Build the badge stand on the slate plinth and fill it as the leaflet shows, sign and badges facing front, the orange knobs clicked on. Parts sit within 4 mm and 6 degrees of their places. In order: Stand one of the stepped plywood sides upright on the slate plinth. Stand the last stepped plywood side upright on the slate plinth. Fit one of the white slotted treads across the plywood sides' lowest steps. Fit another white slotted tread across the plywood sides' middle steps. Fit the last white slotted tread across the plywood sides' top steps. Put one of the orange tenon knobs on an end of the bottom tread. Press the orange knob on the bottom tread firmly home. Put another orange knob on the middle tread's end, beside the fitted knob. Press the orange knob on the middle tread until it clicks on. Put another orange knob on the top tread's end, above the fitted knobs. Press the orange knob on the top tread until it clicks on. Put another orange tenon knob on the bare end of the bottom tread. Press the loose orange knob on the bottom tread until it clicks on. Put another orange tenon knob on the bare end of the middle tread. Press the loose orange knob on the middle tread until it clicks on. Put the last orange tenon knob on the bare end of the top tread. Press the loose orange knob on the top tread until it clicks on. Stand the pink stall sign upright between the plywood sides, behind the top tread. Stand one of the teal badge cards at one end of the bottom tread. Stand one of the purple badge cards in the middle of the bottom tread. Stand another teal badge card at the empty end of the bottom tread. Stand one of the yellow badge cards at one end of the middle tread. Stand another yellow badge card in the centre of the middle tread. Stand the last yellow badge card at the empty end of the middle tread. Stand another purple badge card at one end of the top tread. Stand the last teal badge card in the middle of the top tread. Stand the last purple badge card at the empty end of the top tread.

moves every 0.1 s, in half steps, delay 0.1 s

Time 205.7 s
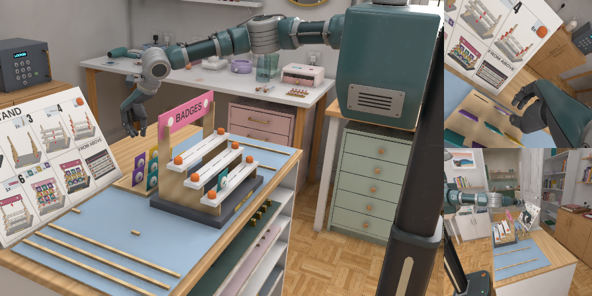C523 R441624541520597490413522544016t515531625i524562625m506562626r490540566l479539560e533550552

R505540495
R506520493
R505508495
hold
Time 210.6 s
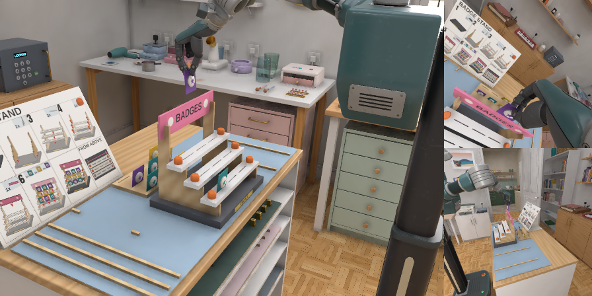C523 R486568520500600505411498545000t515542624i524554625m506554625r490543556l478542551e556512574

R563568465507500504500
R561582465509498504500
R559586464509498504500e469536485
R559586464507500504500e462540477
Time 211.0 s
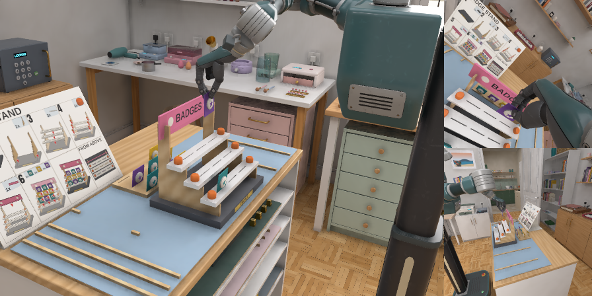C523 R499584513497599512411492544000t515542624i524554625m506554625r490543556l478542551e551519572

R558586462507500504500
R556588462507500504500
R552590463507500506500e451570462
R540586470
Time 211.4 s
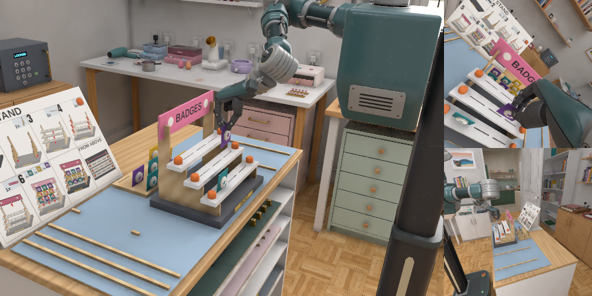C523 R511604506493598517411486544000t515542624i524554625m506554625r490543556l478542551e541532565

R525578479504498501500
R512562491
R507540497500500500500e497522493
R502520498
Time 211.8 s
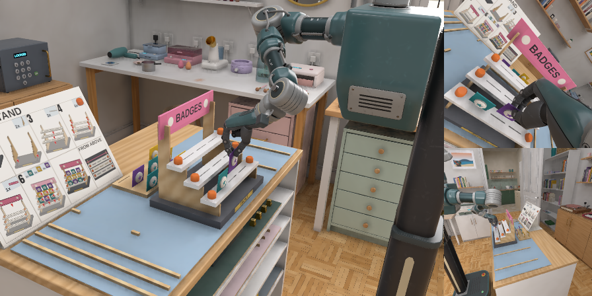C523 R514617504492598518411485543000t515542624i524554625m506554625r490543556l478542551e538543561

R501508496
hold
hold
hold
hold
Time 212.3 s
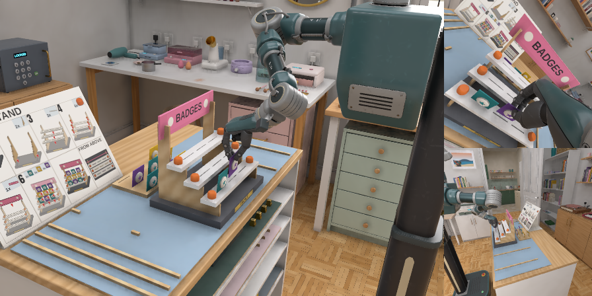C523 R514618504492598517411485543000t515542624i524554625m506554625r490543556l478542551e538543561

hold
R502502498
R502504498500498502500
R505506497
R505508497500498500500
R503510497500498500500
